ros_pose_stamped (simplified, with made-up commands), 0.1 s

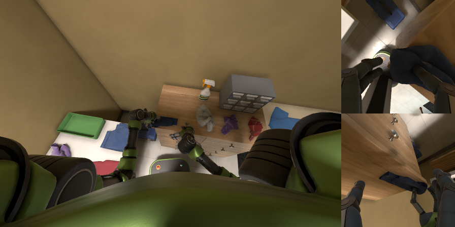R 354 -88 238, 44 29 -85, -60 80 -3, 126, tips 0 -75 145, 12 74 146, -12 74 147. L 440 102 187, 1 -3 -100, 42 -91 4, 59, tips 0 38 146, 12 -38 147, -12 -37 147. Base. Camera 95 -5 1015, 46 -4 -89, -8 -100 0
right_pose: {position: {x: 0.3536, y: -0.0881, z: 0.2384}, orientation: {x: -0.305, y: 0.912, z: 0.072, w: 0.266}}
right_gripper: {position: 0.1261}
right_thumb: {thumb_x: 0.0000, thumb_y: -0.0751, thumb_z: 0.1453}
right_index: {index_x: 0.0115, index_y: 0.0736, index_z: 0.1464}
right_middle: {middle_x: -0.0115, middle_y: 0.0742, middle_z: 0.1467}
left_pose: {position: {x: 0.4404, y: 0.1024, z: 0.1867}, orientation: {x: 0.977, y: 0.215, z: 0.002, w: 0.018}}
left_gripper: {position: 0.0585}
left_thumb: {thumb_x: 0.0000, thumb_y: 0.0382, thumb_z: 0.1455}
left_index: {index_x: 0.0115, index_y: -0.0375, index_z: 0.1467}
left_middle: {middle_x: -0.0115, middle_y: -0.0373, middle_z: 0.1468}
base: {forward: 0.0000, left: 0.0000, turn_left: 0.000}

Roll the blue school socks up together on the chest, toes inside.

right_pose: {position: {x: 0.3534, y: -0.0880, z: 0.2385}, orientation: {x: -0.305, y: 0.912, z: 0.072, w: 0.265}}
right_thumb: {thumb_x: 0.0000, thumb_y: -0.0753, thumb_z: 0.1456}
right_index: {index_x: 0.0115, index_y: 0.0735, index_z: 0.1468}
right_middle: {middle_x: -0.0115, middle_y: 0.0734, middle_z: 0.1469}
left_pose: {position: {x: 0.4416, y: 0.1007, z: 0.2021}, orientation: {x: 0.977, y: 0.215, z: 0.002, w: 0.017}}
left_gripper: {position: 0.0511}
left_thumb: {thumb_x: 0.0000, thumb_y: 0.0347, thumb_z: 0.1450}
left_index: {index_x: 0.0115, index_y: -0.0353, index_z: 0.1462}
left_middle: {middle_x: -0.0115, middle_y: -0.0351, middle_z: 0.1463}
